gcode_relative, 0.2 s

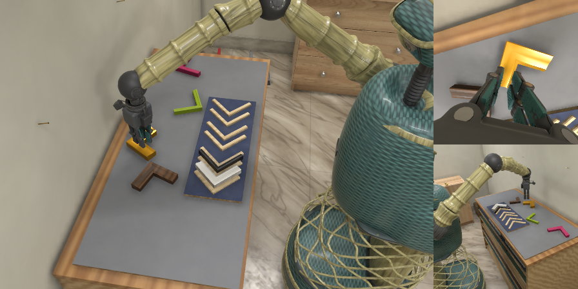R 840 145 86, 1 0 -100, -41 -91 -1, 19. Base. Camera 334 986 1102, 19 -64 -74, -96 -28 0

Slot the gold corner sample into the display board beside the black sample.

G91 G1 X0.4 Y0.0 Z-14.2 A0.0 B0.0 C0.0 S59.2
